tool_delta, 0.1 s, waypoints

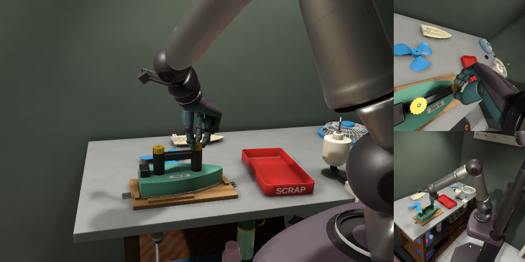R 4 298 784, 0 100 -1, 56 0 83, 16, tips 15 29 124, 25 61 126, 6 60 125, -10 41 57, -22 41 51. Base. Camera 426, 0 32 95, 100 -1 0

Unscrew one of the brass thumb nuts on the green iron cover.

R500499501500500405485t502519494i498489496m500494497r499502499l500501500 B500500500
